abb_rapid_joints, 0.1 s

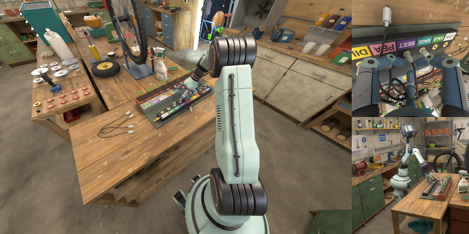R joints 37 36 83 37 66 -119, 496 -232 970, 20 44 -88, 39 79 48, 26, tips 0 -21 133, 18 10 132, -18 11 132. Torso joints 267. Base. Camera 34 165 1510, 50 -37 -78, -60 -80 0
MoveAbsJ [36.7,36.2,82.8,36.5,66.3,-119.3], vmax, fine, tool0;
g_MoveTo 25.8;
Set_thumb [0.0,-21.1,132.6];
Set_index [18.2,10.4,132.1];
Set_middle [-17.7,10.5,132.2];
Set_torso [267.4];
Set_base [0.0,0.0,0.0];

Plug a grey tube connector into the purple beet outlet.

MoveAbsJ [38.8,34.7,81.1,35.4,70.0,-118.9], vmax, fine, tool0;
g_MoveTo 26.7;
Set_thumb [0.0,-21.0,133.0];
Set_index [18.2,10.1,132.6];
Set_middle [-19.6,11.5,132.7];
Set_base [0.0,-0.1,0.0];
